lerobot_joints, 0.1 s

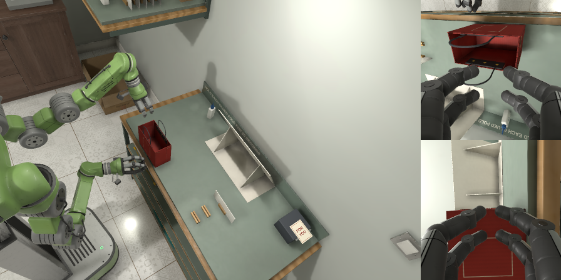R joints -46 -16 11 98 -61 -91 -66, 496 -112 885, 87 -50 -1, -1 1 -100, 10, tips 19 -13 147, 18 13 147, -18 14 147, -18 -13 147. L joints -12 35 70 20 81 -148 -19, 618 11 1091, 10 -36 -93, 22 92 -33, 30, tips 19 23 146, 18 -23 147, -18 -23 147, -18 23 147. Torso joints 654. Base. Camera 128 -707 2108, 49 32 -81, 71 -69 15
{"right_j1.pos": -46.3, "right_j2.pos": -15.5, "right_j3.pos": 11.0, "right_j4.pos": 98.0, "right_j5.pos": -61.3, "right_j6.pos": -90.9, "right_j7.pos": -66.3, "right_grip.pos": 8, "right_thumb_x.pos": 18.7, "right_thumb_y.pos": -12.9, "right_thumb_z.pos": 146.8, "right_index_x.pos": 18.4, "right_index_y.pos": 13.4, "right_index_z.pos": 147.0, "right_middle_x.pos": -18.4, "right_middle_y.pos": 13.5, "right_middle_z.pos": 146.9, "right_ring_x.pos": -18.4, "right_ring_y.pos": -13.1, "right_ring_z.pos": 146.7, "left_j1.pos": -11.6, "left_j2.pos": 35.1, "left_j3.pos": 70.0, "left_j4.pos": 19.8, "left_j5.pos": 81.2, "left_j6.pos": -148.4, "left_j7.pos": -19.3, "left_grip.pos": 24, "left_thumb_x.pos": 18.8, "left_thumb_y.pos": 22.8, "left_thumb_z.pos": 146.3, "left_index_x.pos": 18.4, "left_index_y.pos": -23.0, "left_index_z.pos": 146.7, "left_middle_x.pos": -18.4, "left_middle_y.pos": -23.0, "left_middle_z.pos": 146.6, "left_ring_x.pos": -18.4, "left_ring_y.pos": 22.5, "left_ring_z.pos": 146.9, "t1.pos": 653.7, "forward.pos": 0.0, "left.pos": 0.0, "turn_left.pos": 0.0}

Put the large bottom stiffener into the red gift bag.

{"right_j1.pos": -46.4, "right_j2.pos": -15.5, "right_j3.pos": 11.0, "right_j4.pos": 97.9, "right_j5.pos": -61.3, "right_j6.pos": -91.0, "right_j7.pos": -66.3, "right_grip.pos": 8, "right_thumb_x.pos": 18.7, "right_thumb_y.pos": -12.9, "right_thumb_z.pos": 146.8, "right_index_x.pos": 18.4, "right_index_y.pos": 13.1, "right_index_z.pos": 146.8, "right_middle_x.pos": -18.4, "right_middle_y.pos": 13.4, "right_middle_z.pos": 146.9, "right_ring_x.pos": -18.4, "right_ring_y.pos": -13.2, "right_ring_z.pos": 146.5, "left_j1.pos": -11.5, "left_j2.pos": 35.1, "left_j3.pos": 70.0, "left_j4.pos": 19.8, "left_j5.pos": 81.3, "left_j6.pos": -148.5, "left_j7.pos": -19.4, "left_grip.pos": 24, "left_thumb_x.pos": 18.8, "left_thumb_y.pos": 22.9, "left_thumb_z.pos": 146.3, "left_index_x.pos": 18.4, "left_index_y.pos": -23.1, "left_index_z.pos": 146.7, "left_middle_x.pos": -18.4, "left_middle_y.pos": -22.6, "left_middle_z.pos": 146.5, "left_ring_x.pos": -18.4, "left_ring_y.pos": 22.6, "left_ring_z.pos": 146.8, "t1.pos": 653.7, "forward.pos": 0.0, "left.pos": -47.8, "turn_left.pos": 0.1}
